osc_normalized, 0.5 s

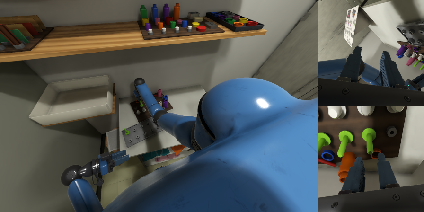R 694 -308 925, 25 -2 -97, 8 100 0, 26. L 311 10 1021, -17 -92 -36, 87 3 -50, 36. Base. Head -38 52. Camera 89 -46 1638, 48 -38 -79, -62 -78 0

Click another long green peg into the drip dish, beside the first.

[0.006, 0.002, -0.239, 0.000, -0.001, 0.014, 0.44, 0.000, 0.000, 0.000, 0.000, 0.000, 0.000, 0.24, 0.000, 0.000, 0.000, 0.000, 0.000]
